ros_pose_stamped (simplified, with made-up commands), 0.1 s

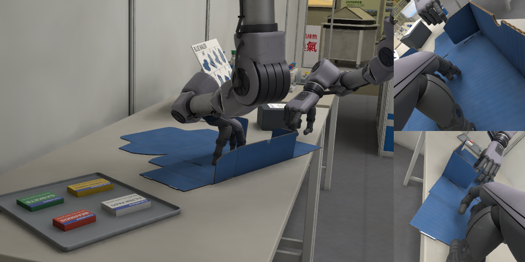R 383 -253 847, -2 10 -99, -21 97 10, 28, tips 15 17 108, 24 76 110, 5 44 74, -11 40 66, -27 38 59. L 327 43 834, 2 -3 -100, -34 94 -3, 96, tips 15 14 123, 26 -105 124, 5 -106 124, -16 -106 122, -40 -102 103. Base. Camera -808 824 1242, 83 -50 -24, -51 -86 3
right_pose: {position: {x: 0.3832, y: -0.2526, z: 0.8472}, orientation: {x: 0.106, y: -0.993, z: -0.052, w: 0.007}}
right_gripper: {position: 0.0277}
right_thumb: {thumb_x: 0.0149, thumb_y: 0.0172, thumb_z: 0.1084}
right_index: {index_x: 0.0236, index_y: 0.0760, index_z: 0.1096}
right_middle: {middle_x: 0.0050, middle_y: 0.0437, middle_z: 0.0741}
right_ring: {ring_x: -0.0113, ring_y: 0.0398, ring_z: 0.0657}
right_little: {little_x: -0.0271, little_y: 0.0379, little_z: 0.0591}
left_pose: {position: {x: 0.3270, y: 0.0431, z: 0.8340}, orientation: {x: -0.175, y: 0.984, z: -0.016, w: 0.006}}
left_gripper: {position: 0.0960}
left_thumb: {thumb_x: 0.0153, thumb_y: 0.0137, thumb_z: 0.1225}
left_index: {index_x: 0.0259, index_y: -0.1052, index_z: 0.1245}
left_middle: {middle_x: 0.0050, middle_y: -0.1055, middle_z: 0.1243}
left_ring: {ring_x: -0.0161, ring_y: -0.1064, ring_z: 0.1217}
left_little: {little_x: -0.0397, little_y: -0.1020, little_z: 0.1032}
base: {forward: 0.0000, left: 0.0000, turn_left: 0.000}

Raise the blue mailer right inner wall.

right_pose: {position: {x: 0.3822, y: -0.2527, z: 0.8362}, orientation: {x: 0.106, y: -0.993, z: -0.052, w: 0.007}}
right_gripper: {position: 0.0273}
right_thumb: {thumb_x: 0.0155, thumb_y: 0.0179, thumb_z: 0.1082}
right_index: {index_x: 0.0235, index_y: 0.0756, index_z: 0.1095}
right_ring: {ring_x: -0.0114, ring_y: 0.0398, ring_z: 0.0658}
right_little: {little_x: -0.0272, little_y: 0.0380, little_z: 0.0584}
left_pose: {position: {x: 0.3248, y: 0.0461, z: 0.8197}, orientation: {x: -0.177, y: 0.984, z: -0.001, w: 0.000}}
left_gripper: {position: 0.0954}
left_thumb: {thumb_x: 0.0153, thumb_y: 0.0109, thumb_z: 0.1234}
left_index: {index_x: 0.0256, index_y: -0.1053, index_z: 0.1245}
left_middle: {middle_x: 0.0050, middle_y: -0.1074, middle_z: 0.1271}
left_ring: {ring_x: -0.0158, ring_y: -0.1064, ring_z: 0.1217}
left_little: {little_x: -0.0401, little_y: -0.1020, little_z: 0.1032}
